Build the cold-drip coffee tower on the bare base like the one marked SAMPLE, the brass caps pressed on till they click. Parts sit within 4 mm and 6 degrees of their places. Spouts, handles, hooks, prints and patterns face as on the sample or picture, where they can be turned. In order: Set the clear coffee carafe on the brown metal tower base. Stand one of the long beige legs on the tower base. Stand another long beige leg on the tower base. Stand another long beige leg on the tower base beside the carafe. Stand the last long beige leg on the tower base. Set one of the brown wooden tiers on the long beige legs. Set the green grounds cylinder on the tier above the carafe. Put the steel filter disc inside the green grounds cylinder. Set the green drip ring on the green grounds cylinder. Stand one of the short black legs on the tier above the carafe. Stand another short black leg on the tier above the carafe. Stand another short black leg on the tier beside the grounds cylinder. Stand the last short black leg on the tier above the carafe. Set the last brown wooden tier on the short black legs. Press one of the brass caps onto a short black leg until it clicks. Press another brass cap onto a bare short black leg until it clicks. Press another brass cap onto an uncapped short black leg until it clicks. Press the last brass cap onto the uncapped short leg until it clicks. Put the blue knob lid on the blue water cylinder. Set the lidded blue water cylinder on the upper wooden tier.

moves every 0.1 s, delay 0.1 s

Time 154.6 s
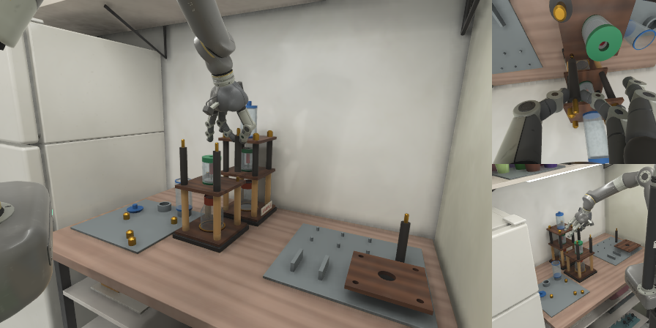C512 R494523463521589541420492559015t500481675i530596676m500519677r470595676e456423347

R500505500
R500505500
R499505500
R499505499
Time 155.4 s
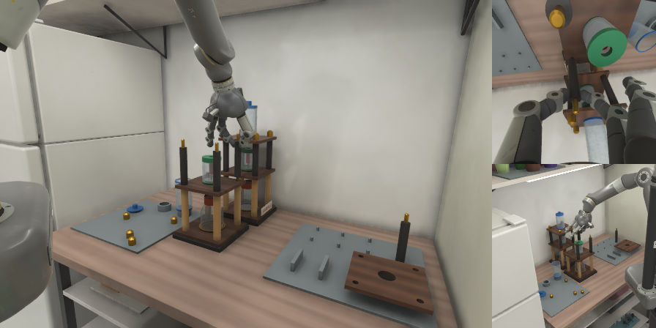C512 R494528463521589540420492560015t500481675i530596676m500519677r470595676e457424349

R500505499
R500506499
R500507500
R500509500
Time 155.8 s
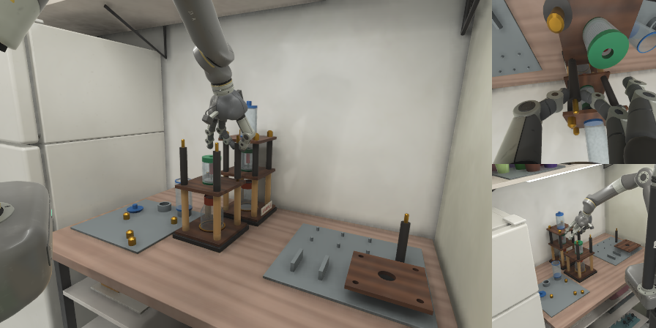C512 R494529463521589541420492560015t500482675i530596676m500519677r470595676e457424349

R500510500
R500510500
R500511500
R500512499
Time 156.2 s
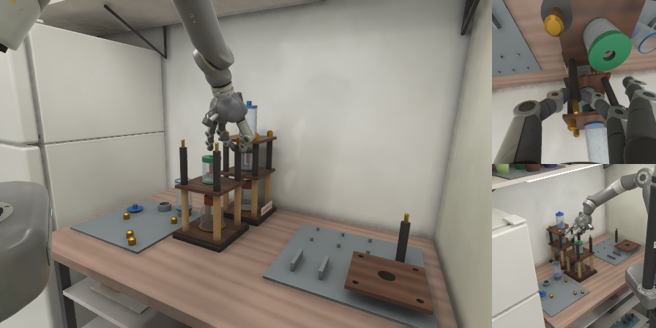C512 R494531463521589541420492560015t500482675i530596676m500520677r470595676e457424350

R500512499
R500513499
R500515499
R500517499
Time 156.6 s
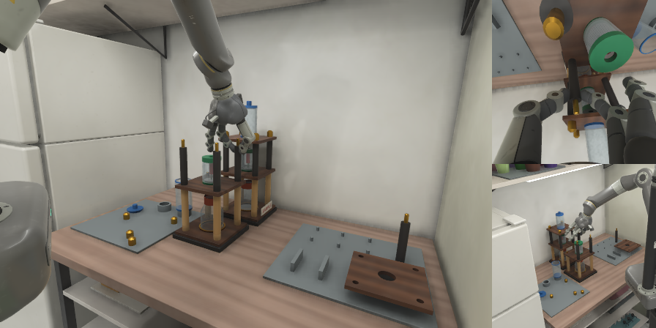C512 R494532463522588542420491560014t500482674i530596676m500520677r470595676e457424351

R500501501499500500500
hold
R501502501
hold
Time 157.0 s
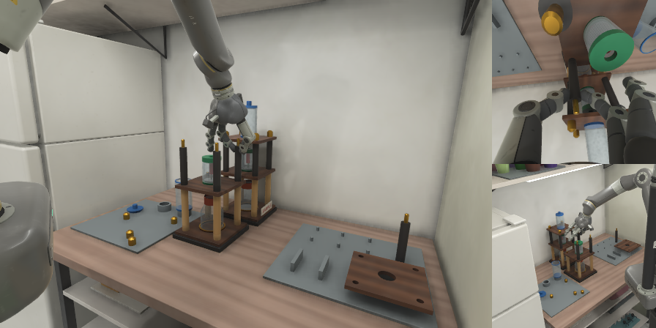C512 R495532464522588541420492560015t500482675i530596676m500520677r470595676e457424350

hold
R500502500
R499502499499500501500t500517493m500474489
R499501499t500503499m500495499
R500501499t500499500m500501500
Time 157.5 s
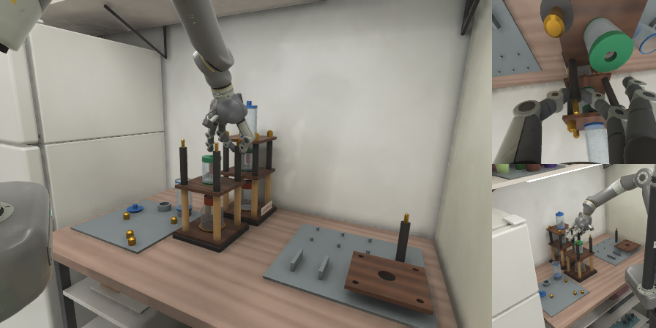C512 R494532463521589541420492560015t500482675i530596676m500520677r470595676e457424350

Rt500497500m500502500
Rt500497500m500502500
Rt500492500i500505497m500505500r500506497
R500497500t500485500i500516491m500513500r500516491
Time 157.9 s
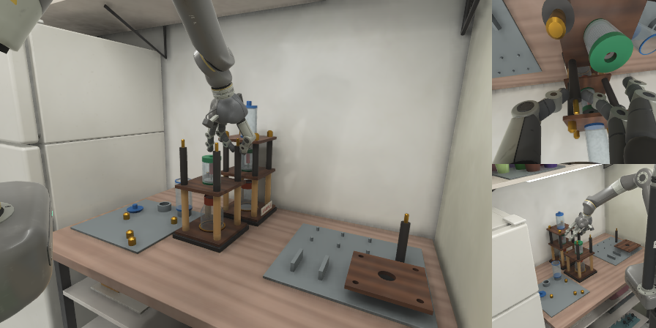C512 R494532463521589540420492560021t500479675i530596676m500523678r470595676e457424350

R500488500i500520488m500510500r500517491
R502477499500501500500i500516490r500516490
R506467497500502500500t500496500i500514490r500513490
R513463495500503500500i500509492r500512491
